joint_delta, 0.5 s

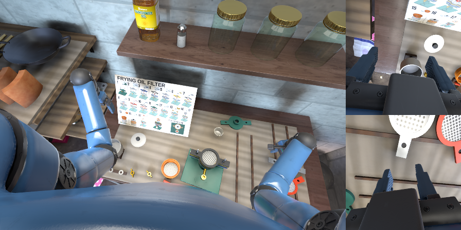R joints 36 12 78 -1 -89 38, 429 -473 882, 0 -4 -100, -96 -28 1, 46. L joints 31 16 99 0 -115 -31, 457 445 1030, 0 0 -100, 0 -100 0, 94. Torso joints 825. Base. Camera 95 13 1734, 48 10 -87, 19 -98 0

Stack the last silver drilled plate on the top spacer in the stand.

R516543398510546688500 B500500500
